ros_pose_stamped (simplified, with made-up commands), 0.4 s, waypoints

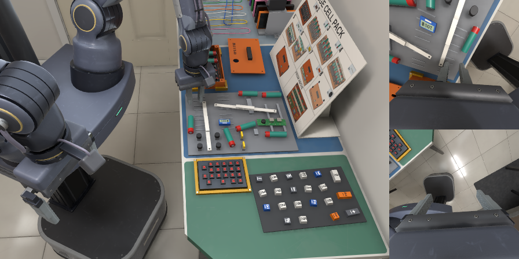R 327 -263 277, 0 0 -100, 0 -100 0, 110. L 351 221 59, 0 0 -100, -72 -69 0, 25. Base. Camera 629 -432 777, -25 58 -77, 92 40 1
right_pose: {position: {x: 0.3271, y: -0.2631, z: 0.2768}, orientation: {x: 1.000, y: 0.000, z: -0.001, w: 0.001}}
right_gripper: {position: 0.1100}
left_pose: {position: {x: 0.3507, y: 0.2213, z: 0.0594}, orientation: {x: -0.919, y: 0.394, z: 0.002, w: 0.001}}
left_gripper: {position: 0.0247}
base: {forward: 0.0000, left: 0.0000, turn_left: 0.000}

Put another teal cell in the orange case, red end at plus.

right_pose: {position: {x: 0.3270, y: -0.2636, z: 0.2768}, orientation: {x: 1.000, y: 0.000, z: -0.001, w: 0.000}}
left_pose: {position: {x: 0.3641, y: 0.1540, z: 0.0516}, orientation: {x: -0.839, y: 0.544, z: 0.001, w: 0.001}}
base: {forward: -0.0001, left: -0.0001, turn_left: 0.000}
